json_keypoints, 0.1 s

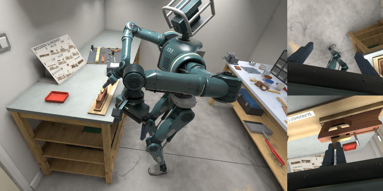R 508 24 112, 62 -12 -77, 18 98 0, 7. L 353 535 268, -1 0 -100, 71 -71 -1, 110. Base. Camera 383 916 690, -13 -80 -58, -99 9 10
{"right": {"points": [432.9, 38.5, 205.0, 505.2, 11.1, 112.3, 510.2, 37.7, 112.2]}, "left": {"points": [353.7, 534.7, 387.7, 398.6, 489.3, 267.1, 306.7, 581.3, 268.3]}, "base": [0.0, 0.0, 0.000]}

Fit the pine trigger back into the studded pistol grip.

{"right": {"points": [433.0, 39.3, 203.0, 505.8, 14.6, 110.3, 509.6, 34.3, 110.2]}, "base": [0.1, 0.0, 0.000]}
